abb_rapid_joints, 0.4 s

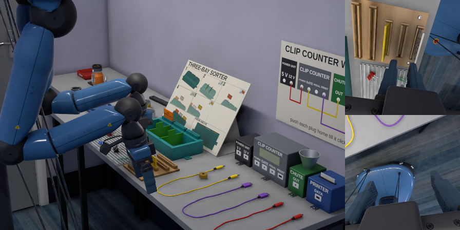R joints 6 -27 137 1 -98 -6, 303 -236 139, 21 0 -98, 0 -100 0, 94. L joints -19 -4 112 -1 -108 -60, 386 113 97, 0 1 -100, -98 -19 0, 20. Torso joints 761. Base. Camera -109 -1547 851, 33 88 -35, 94 -35 0
T_ROB_R: MoveAbsJ [6.3,-27.4,137.0,1.2,-97.8,-6.1], vmax, fine, tool0;
T_ROB_R: g_MoveTo 94.0;
T_ROB_L: MoveAbsJ [-18.9,-4.3,111.7,-0.6,-107.5,-60.2], vmax, fine, tool0;
T_ROB_L: g_MoveTo 20.4;
Set_torso [760.6];
Set_base [0.0,0.0,0.0];

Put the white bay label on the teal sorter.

T_ROB_L: MoveAbsJ [-24.5,-5.9,112.7,-0.1,-107.0,-54.3], vmax, fine, tool0;
Set_base [0.2,-0.1,0.0];
